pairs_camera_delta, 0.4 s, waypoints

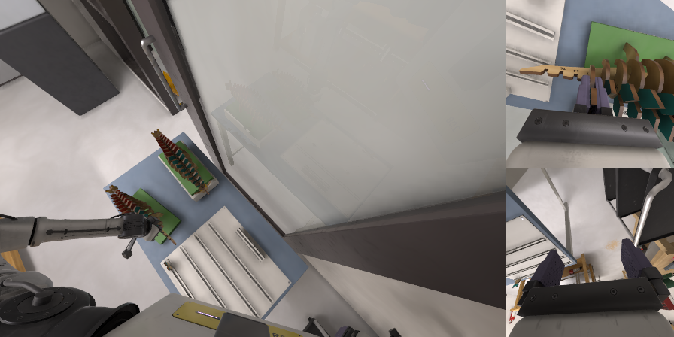R 317 572 565, -14 61 78, 60 68 -42, 94. L -420 265 783, -1 38 93, -82 -53 21, 6. Camera 981, 0 -37 -93

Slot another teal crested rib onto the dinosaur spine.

R: position x=+0 y=+0 z=+0 | L: position x=+0 y=-1 z=+0 rotation rx=-0.5 ry=-0.1 rz=+0.1 grip=+15
